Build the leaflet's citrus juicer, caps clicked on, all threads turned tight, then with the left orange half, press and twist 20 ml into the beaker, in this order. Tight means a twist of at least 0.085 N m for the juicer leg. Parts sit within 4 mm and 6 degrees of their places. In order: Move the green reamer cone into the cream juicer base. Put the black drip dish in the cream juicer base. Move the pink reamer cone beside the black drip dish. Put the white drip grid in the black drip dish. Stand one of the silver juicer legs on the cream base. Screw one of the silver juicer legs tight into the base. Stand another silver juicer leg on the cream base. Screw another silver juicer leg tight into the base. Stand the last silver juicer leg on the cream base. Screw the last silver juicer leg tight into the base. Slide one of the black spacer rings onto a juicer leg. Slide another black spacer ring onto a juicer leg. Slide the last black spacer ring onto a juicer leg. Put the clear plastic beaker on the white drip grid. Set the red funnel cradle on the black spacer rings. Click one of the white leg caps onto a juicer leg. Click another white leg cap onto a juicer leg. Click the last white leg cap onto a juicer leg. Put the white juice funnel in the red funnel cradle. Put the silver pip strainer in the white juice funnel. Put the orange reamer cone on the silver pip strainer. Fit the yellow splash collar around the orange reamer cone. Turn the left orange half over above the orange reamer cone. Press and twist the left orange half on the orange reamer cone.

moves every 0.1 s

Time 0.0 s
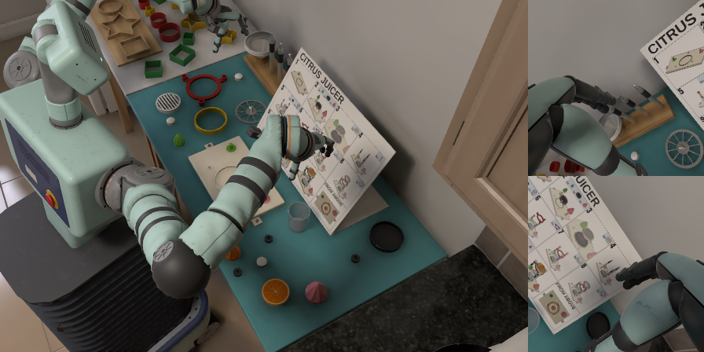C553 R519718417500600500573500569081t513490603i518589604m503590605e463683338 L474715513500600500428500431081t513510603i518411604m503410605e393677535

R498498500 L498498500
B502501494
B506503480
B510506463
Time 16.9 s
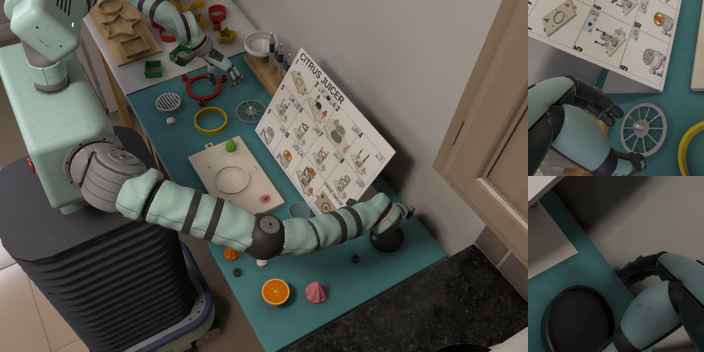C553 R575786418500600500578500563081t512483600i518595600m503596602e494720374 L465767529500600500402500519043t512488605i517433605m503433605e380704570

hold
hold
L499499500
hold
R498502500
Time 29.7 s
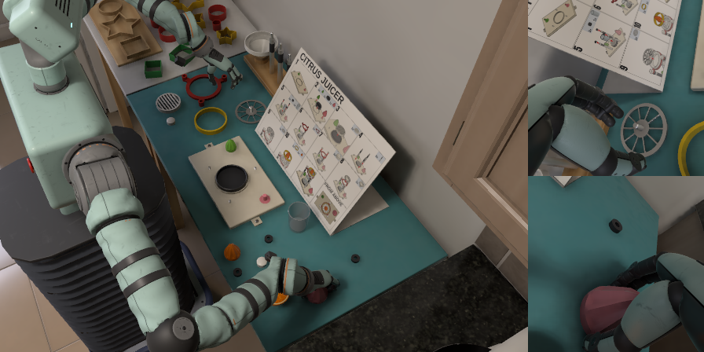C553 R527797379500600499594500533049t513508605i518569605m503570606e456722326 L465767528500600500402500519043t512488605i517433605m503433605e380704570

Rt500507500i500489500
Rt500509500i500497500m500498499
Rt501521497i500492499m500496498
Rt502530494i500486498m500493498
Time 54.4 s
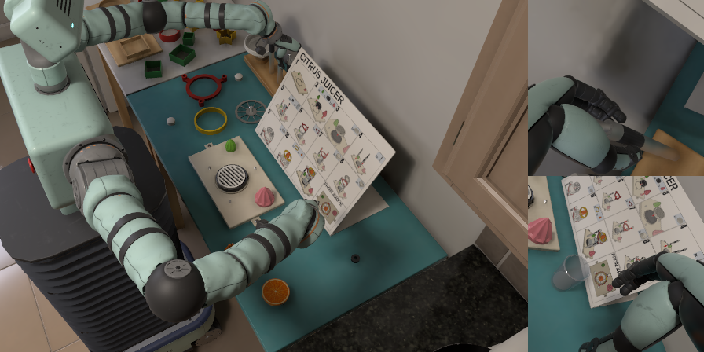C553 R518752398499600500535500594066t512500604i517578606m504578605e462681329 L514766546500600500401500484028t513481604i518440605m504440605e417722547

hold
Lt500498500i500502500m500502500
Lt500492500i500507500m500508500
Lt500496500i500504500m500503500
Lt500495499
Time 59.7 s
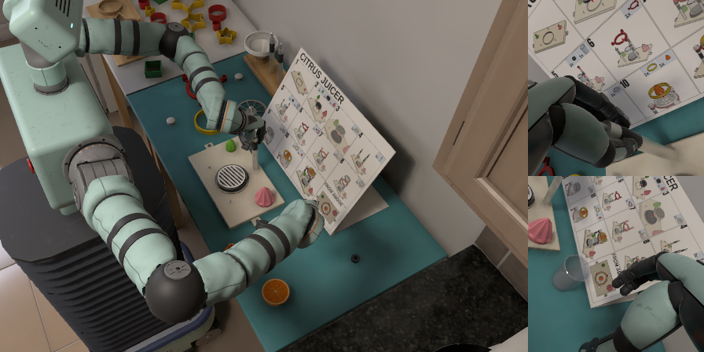C553 R518752397499600500535500594066t512500604i517578606m504578605e462681329 L489766471500600500435500424009t512472604i518450604m503450604e436719519

hold
hold
L499499500500522500500t502486496i499507498m500503499
L498499500500545500500t503478490i499512495m501506497
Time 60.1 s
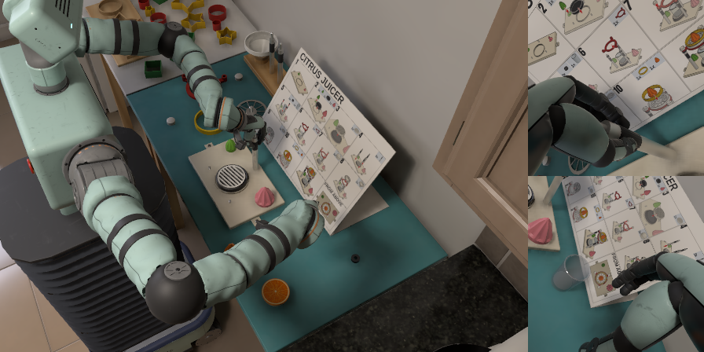C553 R518752397499600500535500594066t512500604i517578606m504578605e462681329 L489767471500600500420500440009t513471604i517450605m503450604e434721521

L498499501500553500500t504474489i499515494m501508497
L498499501500554500500t503475489
L499499501500555500500t502476490e481494534
L499500501499555499500t501478490i500514494
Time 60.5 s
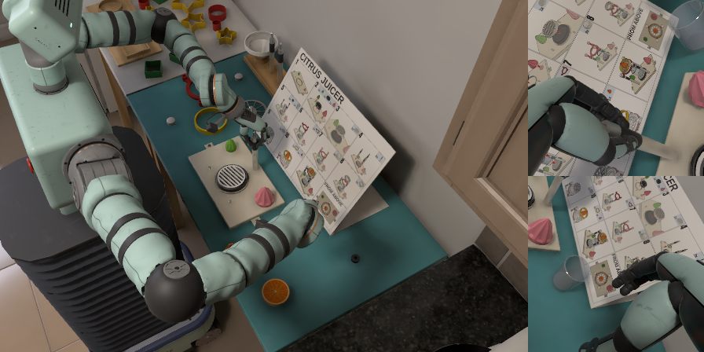C553 R518752398499600500535500594066t512500604i517578606m504578605e462681329 L489767471499600501402499518008t514471604i517451605m504451604e426721537

L498499501499554500500t501480491i500512495m500506497
L499499501499554500500t500482493i500510496m500505498
L499499501499554500500t500485494i499509497
L499499501499553500500
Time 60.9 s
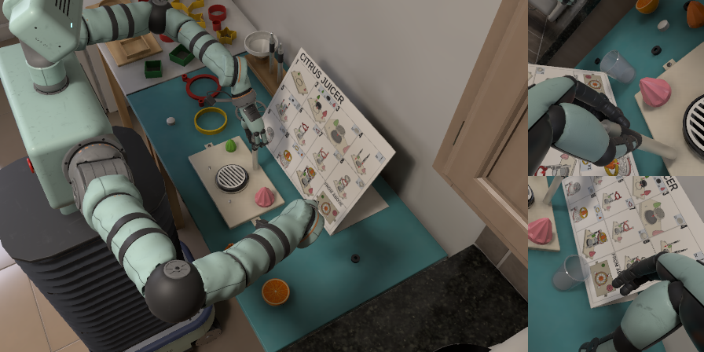C553 R518752398499600500535500594066t512500604i517578606m504578605e462681329 L488767472499600502445498584008t514470604i518450605m503451604e424718542

L500499500499553500500t499486495i499509497m501504498
L500499500499554500500
R498498500 L499499500499554500500
L499499500499554500500
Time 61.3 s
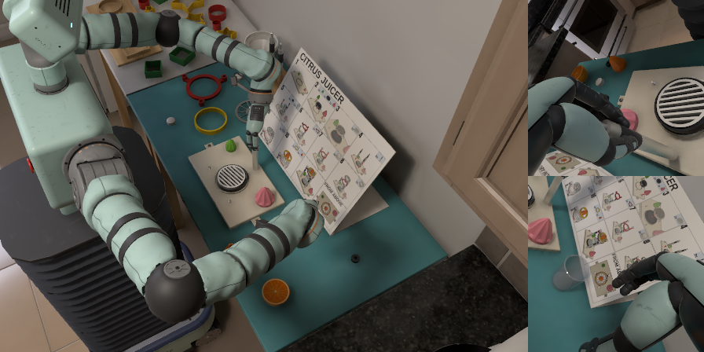C553 R518752398499600500535500594066t512500604i517578606m504578605e462681329 L488767472500600500522500598008t514471604i517450605m504450604e431719530

L499499500500554500500t499484494i500510496m500505498
L499499500500551500500t499488496i500508498m500504499
L499499499500533500500t500496499i500503499m500501499
L498499499501510500500t500501500i499499500m500499500
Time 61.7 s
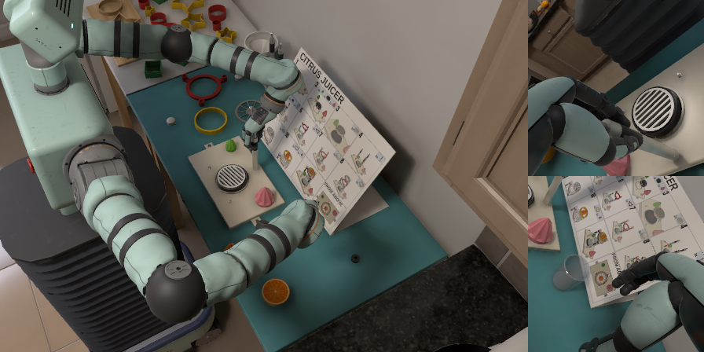C553 R518752397499600500535500594066t512500604i517578606m504578605e462681329 L489767472500600499572501569009t515472604i518450605m503450604e440714510

L498499500501481500500t499501500i499499500m500498500
L498499500501458500500t499501500i499498500m500497500
L498499500500448500500t499502500i500498500m500497500
L498499500499446499500i500497500
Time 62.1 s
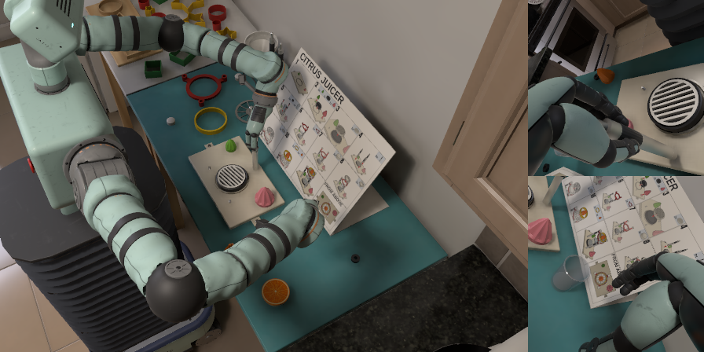C553 R518752398499600500535500594066t512500604i517578606m504578605e462681329 L489767472500600501519499598015t514474604i517447605m503447604e434718525

L498498500499446499500e475503543
L498498499499446499500t500501500i500499500
L498498499499446499500t500502500m500499501
L498498500499446499500t499502500m500498501
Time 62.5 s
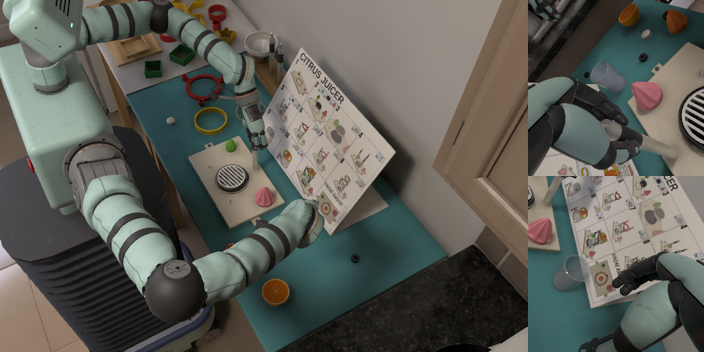C553 R518752398499600500535500594066t512500604i517578606m504578605e462681329 L489767472499600502442498581018t514476604i517445605m503446605e425716541

L498498499499446500500i500499500e497496506
Re500501500 L499498499499447499500
L500498499499446498500
L500498499500445498500t500497500i500503500m500503500
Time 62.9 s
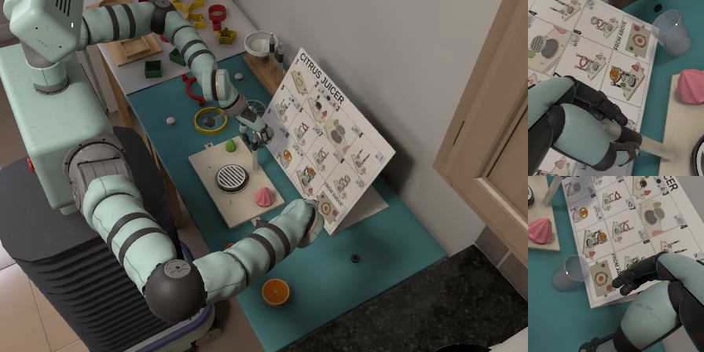C553 R518752398499600500535500594066t512500604i517578606m504578605e462681329 L489767472499600500401499513020t513477604i517444605m503445605e426717540

L500498500500445499500t500495500i500505500m500505500
L500498500501446499500m500505500
L500498500501446500500i500502500m500501500e523494459
L499498500501450500500t501488496i500507497m500503498
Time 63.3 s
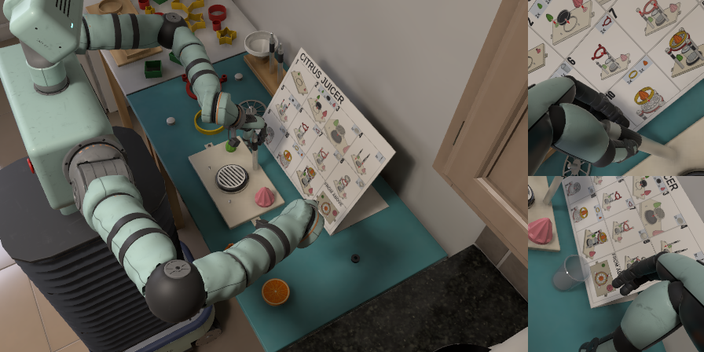C553 R518752398499600500535500594066t512500604i517578606m504578605e462681329 L489767472499600498422498437012t512473605i518449605m503449605e434717526

L499497500502469499500t503478491i499513495m500506497
L499497500502493499500t504475489i499515494m501507497
L499497501501520500500i499514494m501507497
L498497501500542500500i500516493m501509496
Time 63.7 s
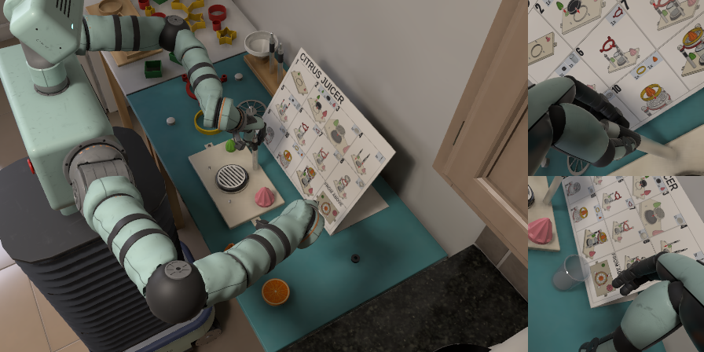C553 R518752398499600500535500594066t512500604i517578606m504578605e462681329 L489767471499600500419499441008t512471604i517450605m504450605e435716522

L498497501500552500500i500515494m500508497
L499497501500554499500t503479491i499514495m500507497e480501536
Re499503498 L499498500500554499500t502481492i497511495
L499497500500554500500t501483493i498509496m500505498
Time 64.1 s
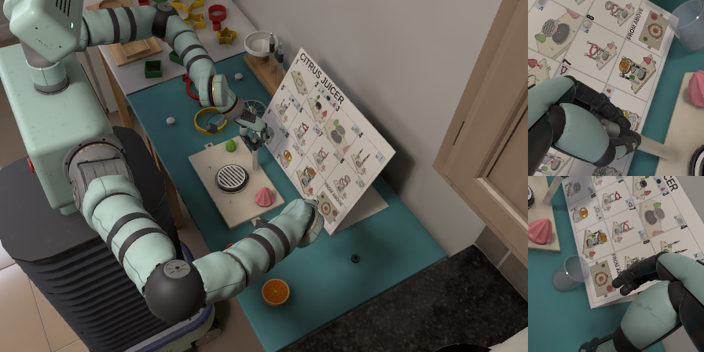C553 R518752398499600500535500594066t512500604i517578606m504578605e462681329 L488767471499600501402499517008t513471604i518451605m503451605e427718537

L499498501500554500500t501485495i499508497
L499498501499554500500t501487495m501504498
L499497501499554500500i499508497
L500497501499554500500t500488496m501503499
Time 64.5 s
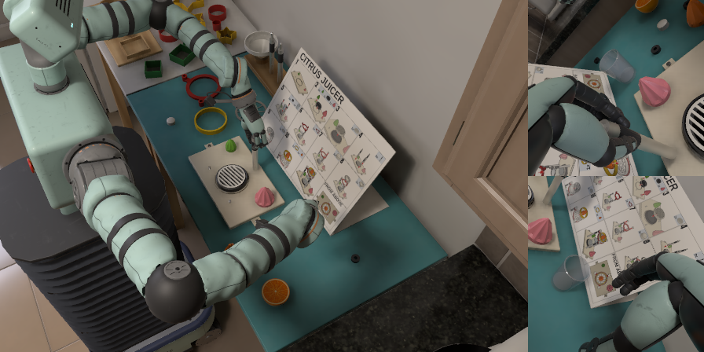C553 R518752398499600500535500594066t512500604i517578606m504578605e462682329 L488767472499600502445498583008t514471604i518450605m503450605e424714542

L500497501499554500500t500487496
L499497500498554500500t500485494i499510496m500505498
L499497500499554500500
L500497500499554500500t499485495
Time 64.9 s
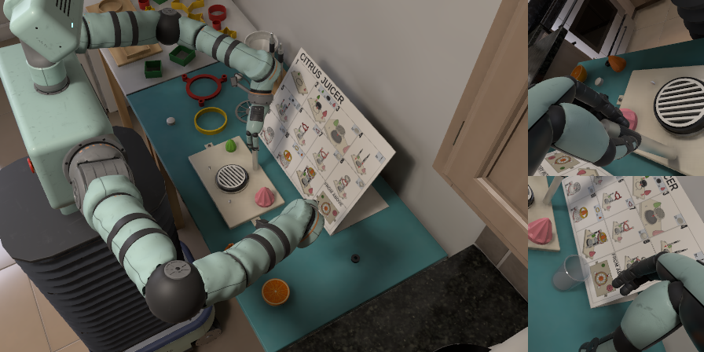C553 R518752398499600500535500594066t512500604i517578606m504578605e462682329 L488767472500600501522499597008t514471604i517450605m503451605e431717531

L500497500500554500500
L499497499500551500500t499489496i500509497m501504498
L499497499500533500500t500496498i500503499m500501499
L498497499501510500500t500501500i500499500m500499500
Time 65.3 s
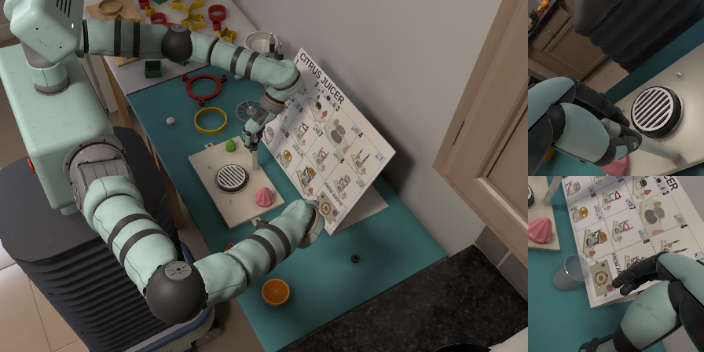C553 R518752397499600500535500594066t512500604i517578606m504578605e462682329 L489767472500600499572501569010t515472604i518449605m503450605e440714510

L498497500501481500500t500501500m500498500
L498497500500458500500t499501500i499498500m500498500
L497498500500448499500t499501499i500498500m500497500
L498498500500446499500t500502499i500497500m500497500e475506550
